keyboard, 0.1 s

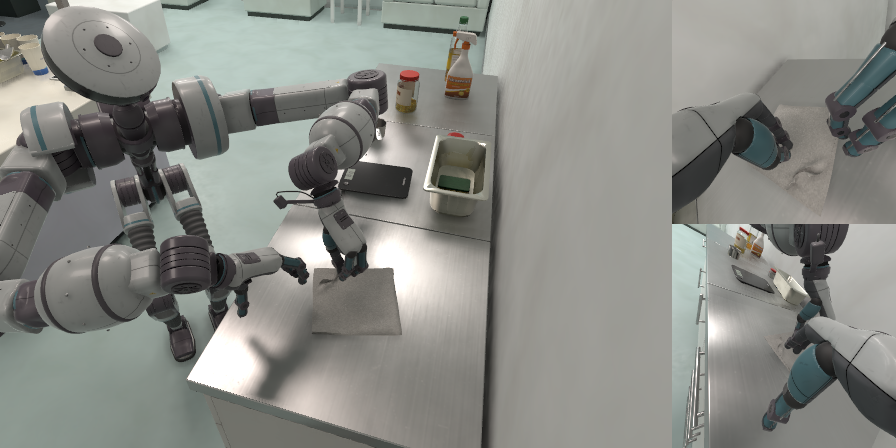R -145 728 611, 14 98 11, 81 -18 56, 119, tips 21 -14 152, 30 130 154, 6 130 154. L 16 742 686, -1 100 0, -72 0 70, 0, tips 20 -51 152, 30 -65 155, 6 -64 154. Camera 805, 0 66 75, 100 0 0

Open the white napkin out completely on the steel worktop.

L> a2 f2 w3 thumb 0 3 0 index 0 -4 0 middle 0 -2 1
